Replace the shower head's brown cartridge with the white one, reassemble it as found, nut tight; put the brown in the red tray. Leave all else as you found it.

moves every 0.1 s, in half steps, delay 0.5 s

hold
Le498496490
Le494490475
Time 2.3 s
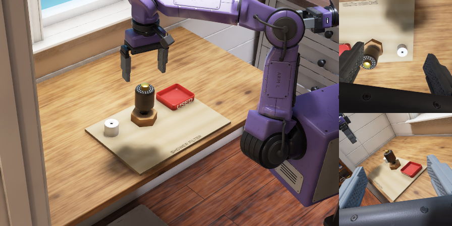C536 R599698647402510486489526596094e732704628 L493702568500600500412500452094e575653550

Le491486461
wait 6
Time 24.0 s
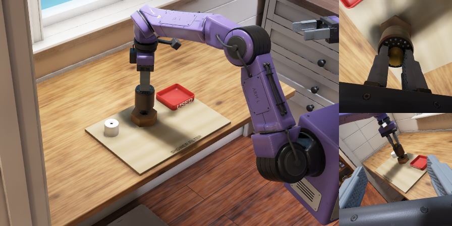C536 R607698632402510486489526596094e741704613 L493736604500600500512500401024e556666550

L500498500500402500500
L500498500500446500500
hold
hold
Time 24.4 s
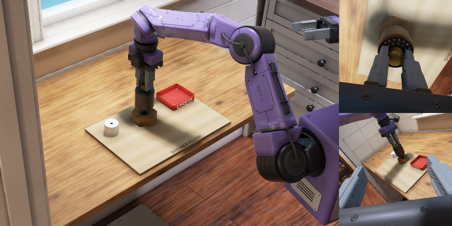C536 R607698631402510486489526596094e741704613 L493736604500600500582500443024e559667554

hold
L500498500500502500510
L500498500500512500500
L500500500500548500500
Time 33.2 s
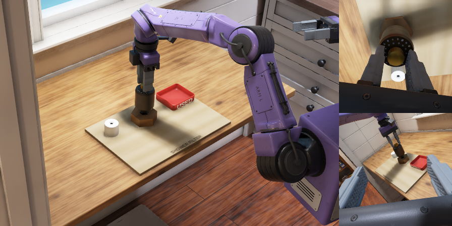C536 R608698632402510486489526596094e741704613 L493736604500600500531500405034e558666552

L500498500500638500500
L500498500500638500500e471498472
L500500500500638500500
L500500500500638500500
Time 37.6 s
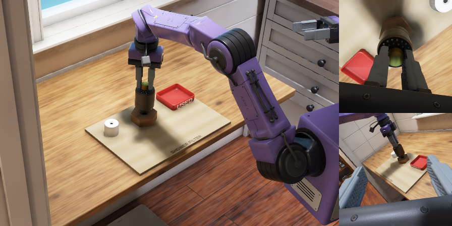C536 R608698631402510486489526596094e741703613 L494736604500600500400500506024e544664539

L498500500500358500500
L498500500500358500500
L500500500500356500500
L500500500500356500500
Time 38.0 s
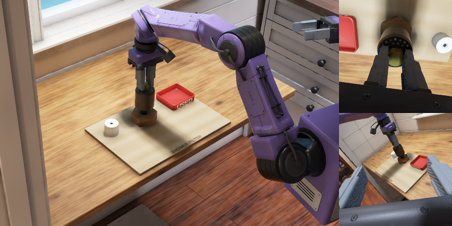C536 R608698631402510486489526596094e741703613 L494736604500600500428500431024e550664544

L500500500500356500500
L500498500500364500500
L500496500500402500500
L500492500
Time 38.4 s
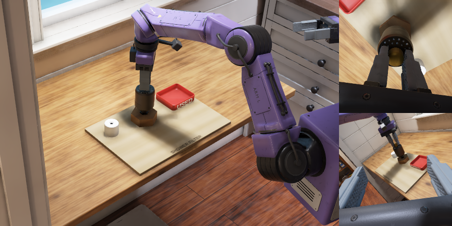C536 R608698631402510486489526596094e741703613 L494736604500600500502500400024e555665549

L500486500
L500484500
L500488500500500500500
L500492500
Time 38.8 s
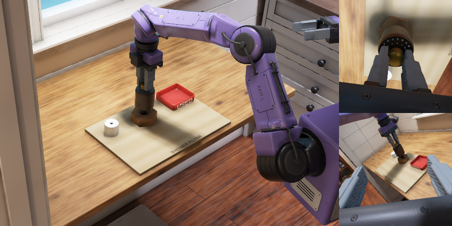C536 R608698632402510486489526596094e741703613 L494736604500600500574500433024e559667553

hold
hold
hold
L481496459e502492487
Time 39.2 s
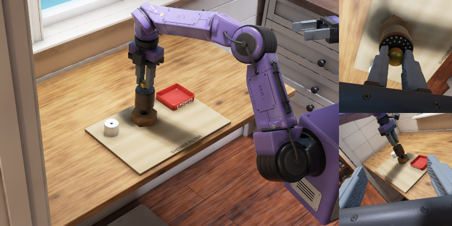C536 R608698631402510486489526596094e741703613 L494734604500600500582500443024e560667554

L465496417e500480474
L460508383
L469526376
L482550383
L492566394
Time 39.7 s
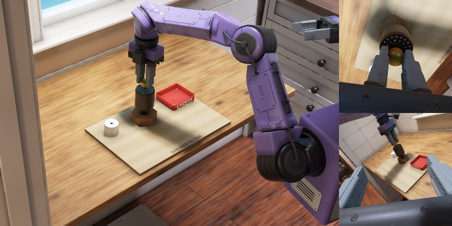C536 R608698631402510486489526596094e741703613 L494733604500600500583500444024e560667553

L500582405
L504594414
L506604430
L505610446
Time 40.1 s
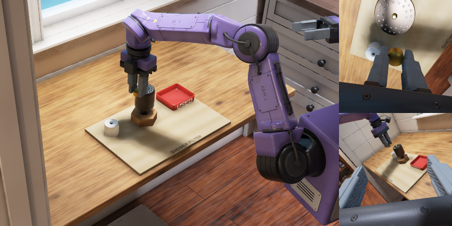C536 R607698631402510486489526596094e741704613 L488734589500600501582501443024e560663548

L503592469
L502568486
L499540496
L502526498
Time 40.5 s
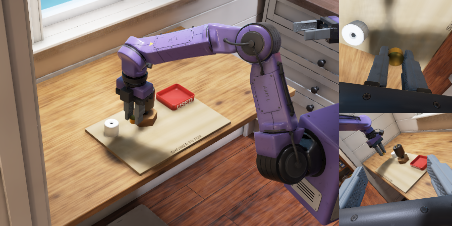C536 R608698632402510486489526596094e741704613 L487747572500600500582500443024e560660545

L502514500
Le501504508
hold
hold
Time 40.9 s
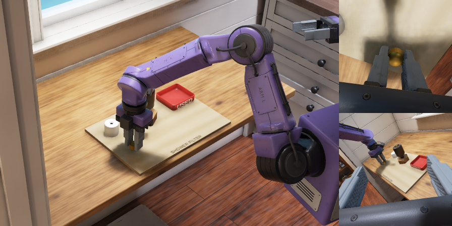C536 R607698632402510486489526596094e741704613 L487763565500600500582500443024e556663546

hold
L500502500500500500518
hold
hold
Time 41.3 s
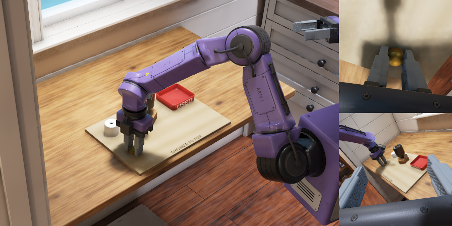C536 R608698631402510486489526596094e741704613 L488766565499600500582501443024e555664547

hold
hold
L500494500
L500486500
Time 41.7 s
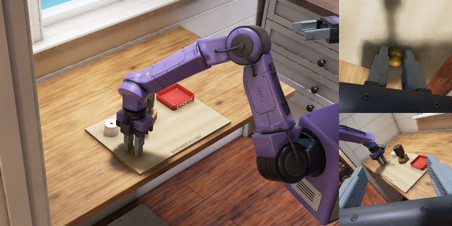C536 R608698631402510486489526596094e741704613 L488766565499600500582500443024e555664548

L500476500
L500464502502498500507
L501440508508488499500
L501416518516476499507
L504402534522468498500
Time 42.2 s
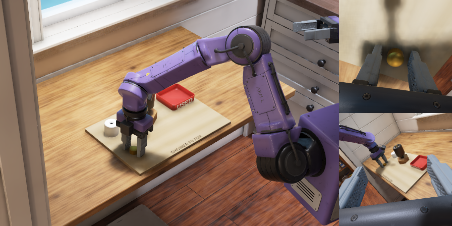C536 R608698631402510486489526596094e741704613 L488766565500600500582500443042e555664548

L506400550524464498508
L511406565524464496500
L511416577524462496507
L513426589525464494500
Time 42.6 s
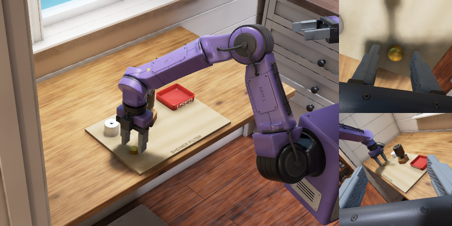C536 R607698632402510486489526596094e741704613 L488761565500600501583501445049e557662546

L513436597525464492507
L514448603527464489500
L514464607525464490508e507508517
L514490605527466489500e504514524
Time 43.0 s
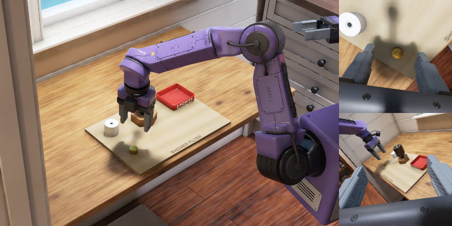C536 R608698631402510486489526596094e741704613 L489744572499599514592506462064e562657541

L515516597525468490500
L509538567519478493500
L504552534
L499558508504496499500
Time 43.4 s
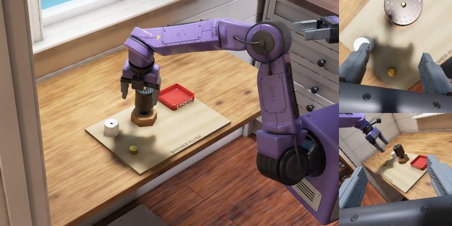C536 R608698631402510486489526596094e741704613 L491733588499596527599506484078e565656540

L500558498
L502546500
L502532500
L500516500
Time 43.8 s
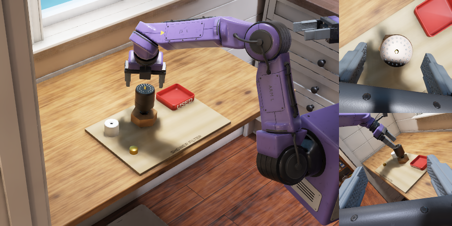C536 R608698632402510486489526596094e741704613 L494734605498591540600501504086e565659545

hold
hold
hold
hold
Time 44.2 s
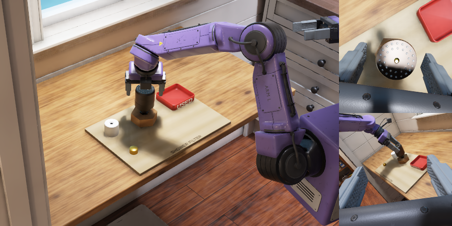C536 R607698631402510486489526596094e741704613 L493743605498591541600500505086e563661546

L500500500500500500463
hold
hold
hold
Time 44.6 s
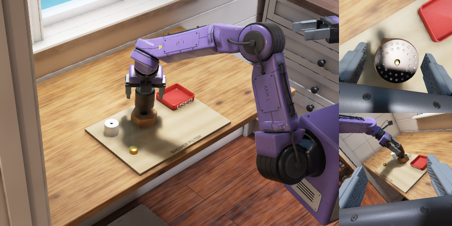C536 R608698631402510486489526596094e741704613 L493745605498591541600500505086e563661547

hold
hold
L500494500
L500482500
L500464500
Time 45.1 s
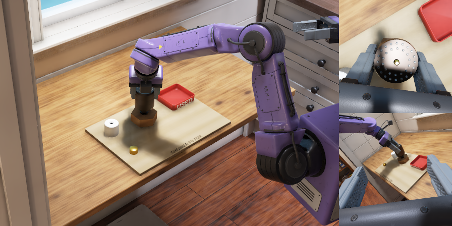C536 R608698631402510486489526596094e741704613 L493745605498591541600501505058e563661547

L500446500
L500432498
L500426498
L522438496e530484487
L559458492e560480486
L595496488
L613536485
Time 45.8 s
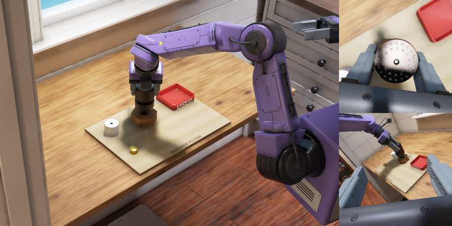C536 R607698632402510486489526596094e741704613 L493740605498591541600500505058e564660545

L611576483e563486477
L597606484e528488475
L577622487e494490479
L557632490500500498500
